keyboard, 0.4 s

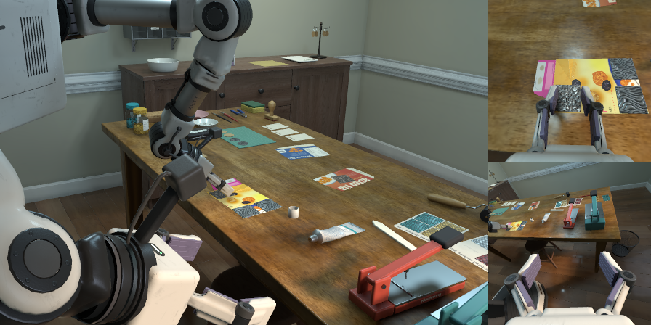R -9 268 399, 61 43 66, 67 16 -72, 96. L -45 485 1132, 58 69 42, 54 5 -84, 41. Camera 510, 1 35 94, 100 -2 0

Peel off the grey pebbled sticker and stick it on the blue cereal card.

R> a1 r1 L> a2 r7 w2 k1 l1
